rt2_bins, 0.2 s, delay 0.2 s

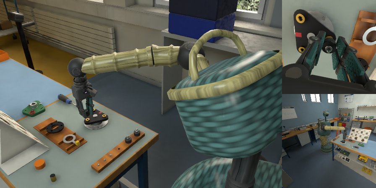R 823 -311 97, 0 0 -100, 23 97 -1, 27. Base. Camera 6 331 805, 51 -68 -53, -81 -58 -3

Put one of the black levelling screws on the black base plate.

0 128 128 123 128 128 128 255 128 128 128
